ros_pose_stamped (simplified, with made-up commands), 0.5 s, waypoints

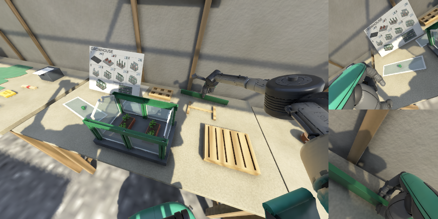R 685 -468 30, 1 -1 -100, 79 -61 1, 8, tips 15 34 124, 24 56 126, 7 57 125, -10 40 62, -21 39 56. L 520 440 318, 0 0 -100, -94 34 0, 19, tips 15 -23 124, 15 -70 125, 7 -44 74, -10 -40 66, -21 -39 59. Base. Head -14 37. Camera 141 -22 494, 69 -20 -69, -25 -97 3
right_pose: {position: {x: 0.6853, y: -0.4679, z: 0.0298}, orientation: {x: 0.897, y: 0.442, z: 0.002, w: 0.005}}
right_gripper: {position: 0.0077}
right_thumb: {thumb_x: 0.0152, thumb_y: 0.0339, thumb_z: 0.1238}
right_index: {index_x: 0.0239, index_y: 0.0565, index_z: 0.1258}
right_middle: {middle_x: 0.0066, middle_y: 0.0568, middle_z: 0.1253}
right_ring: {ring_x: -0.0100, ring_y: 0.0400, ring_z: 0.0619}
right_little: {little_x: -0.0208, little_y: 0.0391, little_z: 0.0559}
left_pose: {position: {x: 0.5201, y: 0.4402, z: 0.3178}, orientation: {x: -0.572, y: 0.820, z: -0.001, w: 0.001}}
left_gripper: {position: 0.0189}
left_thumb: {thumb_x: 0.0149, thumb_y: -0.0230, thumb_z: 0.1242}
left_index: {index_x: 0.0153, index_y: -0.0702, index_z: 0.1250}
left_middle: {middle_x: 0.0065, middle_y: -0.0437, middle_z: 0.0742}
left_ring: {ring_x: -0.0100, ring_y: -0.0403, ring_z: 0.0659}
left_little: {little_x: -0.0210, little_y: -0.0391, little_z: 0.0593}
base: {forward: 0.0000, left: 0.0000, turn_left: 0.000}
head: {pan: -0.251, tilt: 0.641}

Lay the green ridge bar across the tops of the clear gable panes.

right_pose: {position: {x: 0.6834, y: -0.4629, z: 0.0426}, orientation: {x: 0.897, y: 0.442, z: 0.002, w: 0.005}}
right_gripper: {position: 0.0000}
right_thumb: {thumb_x: 0.0160, thumb_y: 0.0439, thumb_z: 0.1207}
right_index: {index_x: 0.0226, index_y: 0.0495, index_z: 0.1235}
right_middle: {middle_x: 0.0061, middle_y: 0.0518, middle_z: 0.1231}
right_ring: {ring_x: -0.0099, ring_y: 0.0404, ring_z: 0.0577}
right_little: {little_x: -0.0207, little_y: 0.0397, little_z: 0.0529}
left_pose: {position: {x: 0.5203, y: 0.4406, z: 0.3173}, orientation: {x: -0.572, y: 0.820, z: 0.000, w: -0.001}}
left_gripper: {position: 0.0188}
left_thumb: {thumb_x: 0.0151, thumb_y: -0.0232, thumb_z: 0.1237}
left_index: {index_x: 0.0152, index_y: -0.0702, index_z: 0.1250}
left_middle: {middle_x: 0.0065, middle_y: -0.0438, middle_z: 0.0743}
left_ring: {ring_x: -0.0101, ring_y: -0.0404, ring_z: 0.0660}
left_little: {little_x: -0.0204, little_y: -0.0386, little_z: 0.0590}
base: {forward: 0.0003, left: 0.0003, turn_left: 0.000}
head: {pan: -0.243, tilt: 0.641}
